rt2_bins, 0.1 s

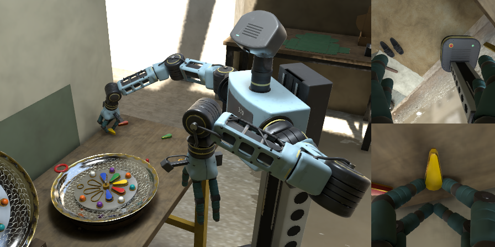R 517 -595 33, 16 -30 -94, 87 48 0, 18, tips 19 -16 131, 19 18 131, -19 7 127, -19 -6 127. L 353 323 334, 0 0 -100, 0 -100 0, 112, tips 19 66 131, 19 -66 131, -19 -66 131, -19 66 131. Base. Camera 567 944 919, -24 -83 -50, -96 27 1

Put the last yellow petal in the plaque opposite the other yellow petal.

0 132 143 139 128 128 136 248 128 128 128 128 128 128 128 128 128 128 128 128 128 128 128 128 128 128 0 128 128 128 128 128 128 128 128 128 128 128 128 128 128 128
